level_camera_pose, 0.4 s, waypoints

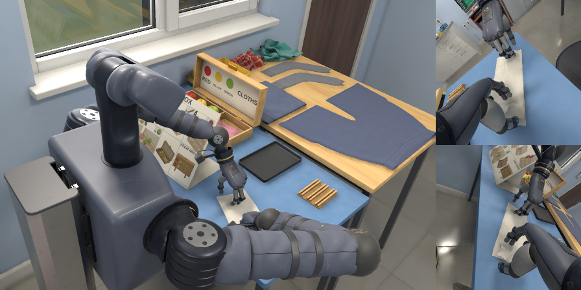R 167 1028 886, 0 100 2, -19 -2 98, 44, tips 15 17 125, 24 76 125, 6 76 125, -10 40 66, -21 39 60. L 107 1028 1073, -9 99 9, -72 -12 68, 45, tips 15 -17 124, 23 -77 125, 7 -77 125, -10 -40 66, -22 -40 59. Base. Camera 1061, 4 60 80, 100 -7 0
R542757472500600502481498598044t500500500i500500500m500500500r500500500l500500500 L527757518491599509428488568045t500500500i500500500m500500500r500500500l500500500 B500500500

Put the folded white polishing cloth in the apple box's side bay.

R544747469499600501487499599043i500500499l500500499 L528751517493600506430491571046t500501500i500499500
